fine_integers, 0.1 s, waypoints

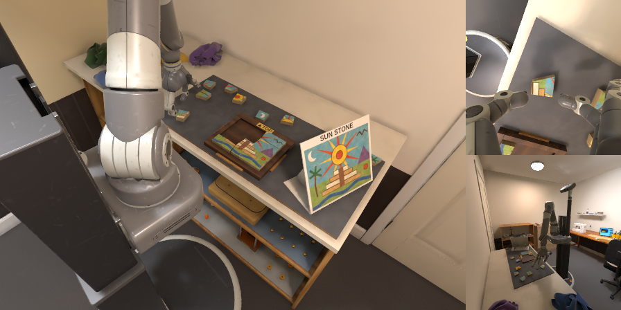R 380 375 870, 4 3 -100, 85 53 5, 49, tips 0 -37 159, 30 116 164, 0 35 160, -30 125 157. Base. Camera -64 -411 1570, 46 49 -74, 75 -66 3
38019,37523,86952,15182,27235,657,4879,0,-3700,15881,3034,11593,16443,0,3509,16050,-3034,12456,15669,0,0,0

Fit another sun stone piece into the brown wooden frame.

38022,37556,86727,15197,27232,673,4825,0,-3700,15783,3034,12248,15858,0,3519,16040,-3034,12386,15746,4,1,-5
